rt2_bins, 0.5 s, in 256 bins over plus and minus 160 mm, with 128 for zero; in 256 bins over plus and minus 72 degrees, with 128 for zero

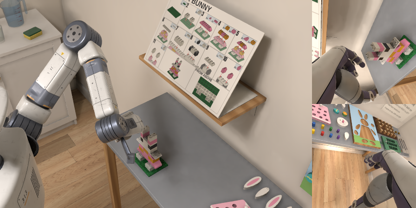R 444 -238 1027, 0 0 -100, 100 0 0, 96, tips 15 -12 123, 21 106 124, 4 106 125, -13 107 122, -28 104 102. L 398 246 1044, -31 46 -83, -84 -54 2, 37, tips 15 -11 124, 15 -82 126, 7 -43 74, -10 -40 66, -21 -39 60. Base. Camera 449 -612 1944, 4 75 -66, 100 -6 0

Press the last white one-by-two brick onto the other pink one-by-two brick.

1 128 128 128 128 128 128 0 128 128 128 128 128 128 128 128 128 128 128 128 128 128 128 128 128 128 128 128 128 157 128 128 128 128 128 128 128 128 128 128 128 128 128 128 128 128 128 128
